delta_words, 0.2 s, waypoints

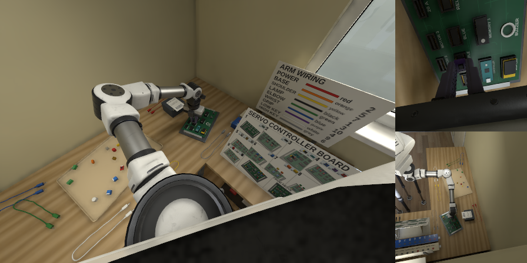R -22 631 528, 0 100 0, 91 0 -42, 16. Base. Head -15 55. Camera 689, 0 82 57, 100 0 0

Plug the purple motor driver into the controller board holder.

R down 1 tipaway 0 close 16
